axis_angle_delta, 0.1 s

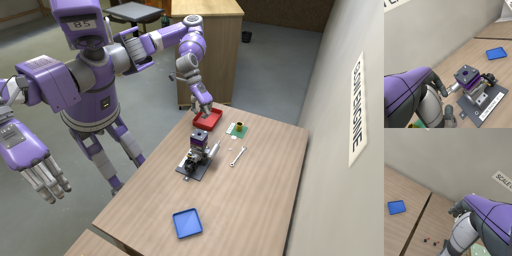R 447 -380 385, 0 0 -100, 100 0 0, 96, tips 15 -12 123, 21 106 124, 4 106 125, -13 107 122. L 435 186 171, 2 -13 -99, -99 13 -4, 9, tips 18 -30 106, 18 -65 108, 6 -43 74, -10 -41 66. Base. Camera 876 -426 796, -46 58 -68, 79 61 -1

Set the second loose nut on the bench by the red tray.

right position: 0.0 -0.1 -0.1
left position: -0.7 0.5 -3.3; rotation: -0.32 0.03 0.95 13.2; gripper: 0.9; thumb: 0.0 0.0 0.0; index: 0.0 0.0 0.0; middle: 0.0 0.0 0.0; ring: 0.0 0.0 0.0
base: 0.0 0.0 0.0
